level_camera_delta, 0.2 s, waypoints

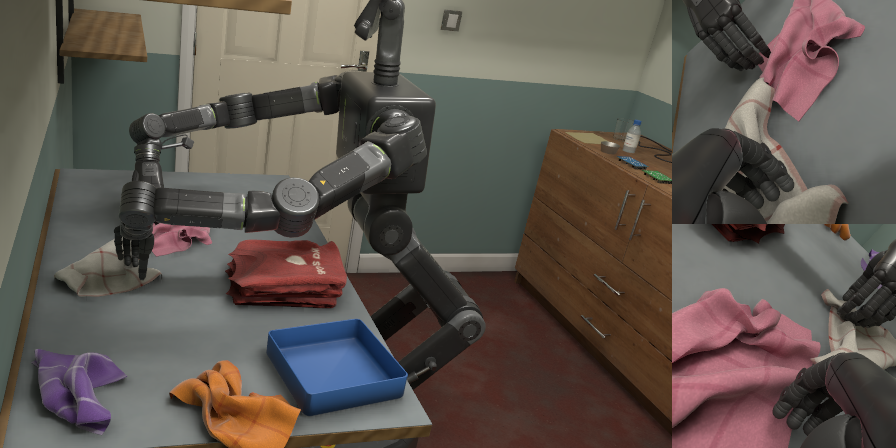R -365 759 1652, 0 100 0, 29 0 -96, 33, tips 15 22 124, 21 71 125, 4 70 125, -12 72 121, -27 74 110. L -326 756 1373, 0 100 0, 30 0 -95, 40, tips 15 -19 124, 21 -74 125, 4 -75 125, -13 -75 122, -28 -77 109. Base. Camera 784, 5 40 92, 99 -13 0

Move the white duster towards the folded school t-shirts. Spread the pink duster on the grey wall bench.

R500505499500500500499t500500500i500500500m500500500r500500500l500501500 L499508500500500500501t500500500i500500500m500500500r500500500l500500500 B500500500
